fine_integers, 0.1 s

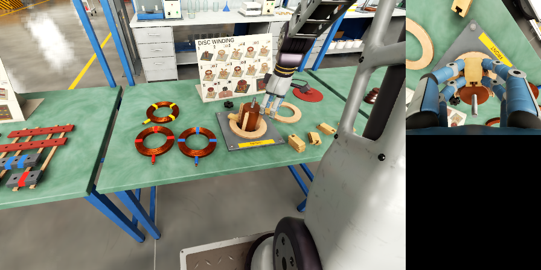R 752 -163 980, 0 0 -100, -71 71 0, 26, tips 19 -21 146, 18 21 146, -18 21 146, -18 -21 145. Base. Camera 294 176 1374, 68 -12 -72, -17 -99 0
75231,-16304,97968,11995,-29008,12,2612,1870,-2092,14558,1842,2120,14562,-1842,2095,14555,-1842,-2116,14543,0,0,0

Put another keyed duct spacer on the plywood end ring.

75132,-16288,97313,11984,-29010,7,1130,1863,-513,13890,1842,-227,13594,-1842,-207,13570,-1842,207,13579,3,-18,0
